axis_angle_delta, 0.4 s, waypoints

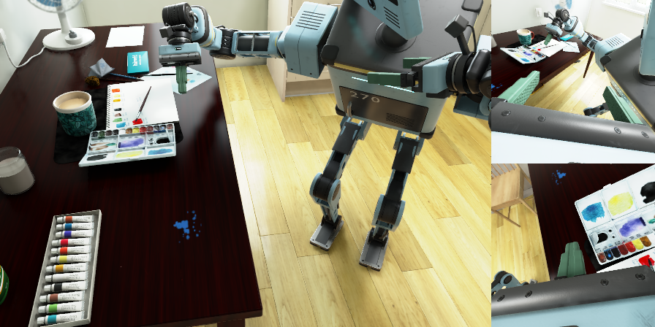R 462 -486 891, 59 40 -71, 49 -87 -8, 0. L 469 49 1081, -33 -88 -33, -93 37 -6, 110. Camera 1241 142 1452, -67 -37 -65, -48 88 0

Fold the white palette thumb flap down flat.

right position: 3.3 -1.8 -5.5; rotation: -0.60 0.30 0.74 13.0; gripper: 0.0
left position: 0.0 0.0 0.0
